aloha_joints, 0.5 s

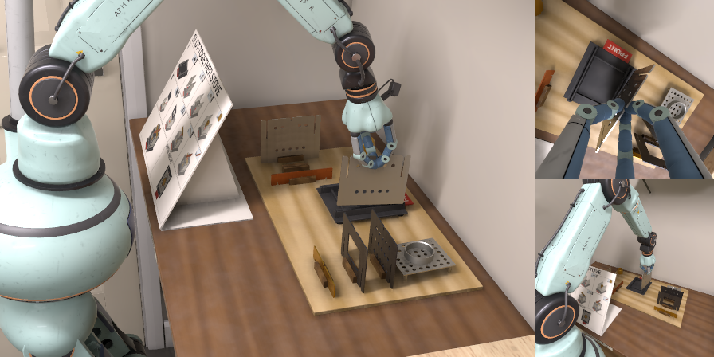R joints 12 31 99 6 29 78, 560 -115 961, 26 -2 -97, -8 -100 0, 0, tips 0 -9 146, 3 4 145, -5 4 145. Torso joints 302. Base. Camera -74 -1288 1697, 28 81 -51, 95 -32 1
[0.213, 0.543, 1.728, 0.106, 0.510, 1.357, 0.00, 0.000, -0.009, 0.146, 0.003, 0.004, 0.145, -0.005, 0.004, 0.145, 0.302, 0.000, 0.000, 0.000]

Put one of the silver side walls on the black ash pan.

[0.239, 0.554, 1.727, 0.245, 0.518, 1.144, 0.02, 0.000, 0.005, 0.138, -0.010, -0.005, 0.135, 0.010, -0.005, 0.134, 0.302, 0.000, 0.000, 0.000]
